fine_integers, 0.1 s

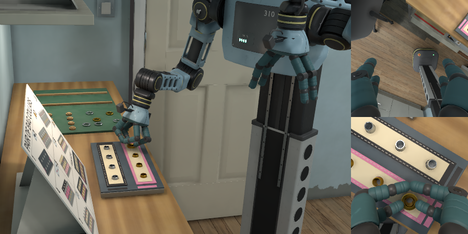R 430 -235 891, 40 0 -92, 1 -100 0, 0, tips 19 -6 108, 19 7 109, -19 17 110, -19 -17 109. L 431 290 1210, 0 0 -100, 0 -100 0, 112, tips 19 66 131, 19 -66 131, -19 -66 131, -19 66 131. Base. Camera 1326 814 1494, -68 -65 -34, -70 71 5
43007,-23516,89148,-30736,-106,-6379,0,1858,-599,10835,1857,723,10878,-1857,1701,10957,-1857,-1728,10938,43092,28962,120961,31396,14,-24,11170,1856,6610,13104,1857,-6609,13104,-1857,-6608,13104,-1857,6614,13101,0,0,0

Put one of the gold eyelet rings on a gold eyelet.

42986,-23516,88837,-30734,-105,-6376,0,1857,-524,10787,1857,555,10781,-1857,1347,10785,-1857,-1377,10764,43111,28959,120948,31407,13,-31,11170,1856,6611,13104,1857,-6609,13104,-1857,-6608,13104,-1857,6614,13101,0,-3,-2
